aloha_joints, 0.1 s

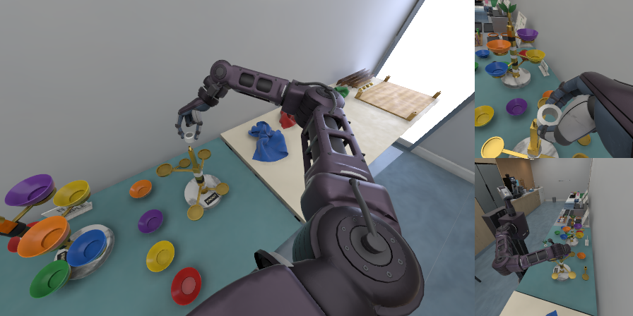R joints 88 54 -82 86 126 -66 -9, 506 -144 331, -38 37 -85, 71 71 0, 27, tips 13 19 105, 20 58 105, 6 59 105, -9 36 47, -18 35 42. Torso joints 682. Base. Head -36 49. Camera 115 -48 659, 53 -38 -76, -58 -81 0
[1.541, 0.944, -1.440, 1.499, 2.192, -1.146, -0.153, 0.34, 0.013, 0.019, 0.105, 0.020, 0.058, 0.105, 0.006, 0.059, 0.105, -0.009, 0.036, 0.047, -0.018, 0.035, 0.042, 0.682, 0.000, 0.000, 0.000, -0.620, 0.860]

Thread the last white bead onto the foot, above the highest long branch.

[1.536, 0.962, -1.447, 1.575, 2.160, -1.101, -0.113, 0.15, 0.014, 0.032, 0.101, 0.019, 0.051, 0.103, 0.005, 0.053, 0.103, -0.009, 0.036, 0.047, -0.018, 0.035, 0.042, 0.682, 0.000, 0.000, 0.000, -0.619, 0.860]
